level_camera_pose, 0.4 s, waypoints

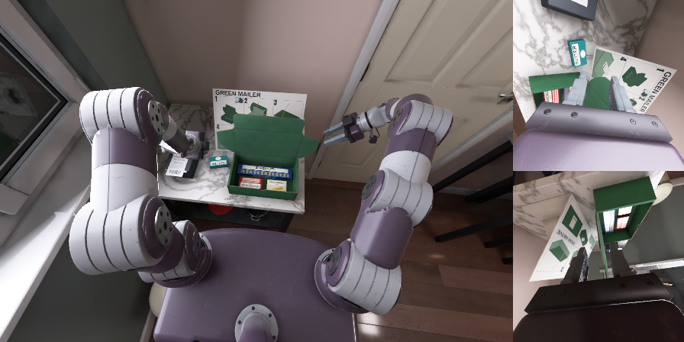R 280 628 520, -70 71 8, -12 0 -99, 41. L -208 644 493, 5 81 59, 6 -59 80, 40. Base. Camera 1649, 0 86 51, 100 0 0
R570657380430571508488500401041 L448661373505581559506441580040 B500500500

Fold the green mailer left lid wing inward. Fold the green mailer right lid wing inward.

L450660383537588531503466594040
